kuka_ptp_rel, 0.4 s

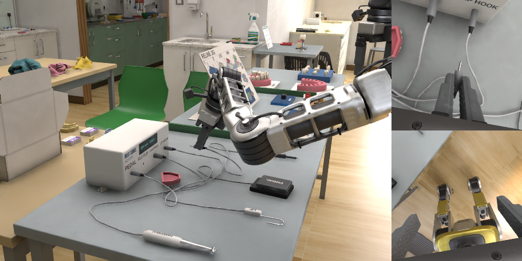R joints 117 20 -78 114 -58 98 -81, 278 -24 301, 0 0 -100, 0 -100 0, 110. L joints 51 45 -43 89 44 -94 62, 550 340 73, 32 19 -93, 57 -82 3, 10. Torso joints 435. Camera -377 977 494, 79 -53 -32, -55 -83 1

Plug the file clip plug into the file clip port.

L: PTP_REL {A1 -5.02, A2 10.07, A3 4.58, A4 -1.88, A5 4.75, A6 6.21, A7 -8.96}
L: GRIP(0.1)
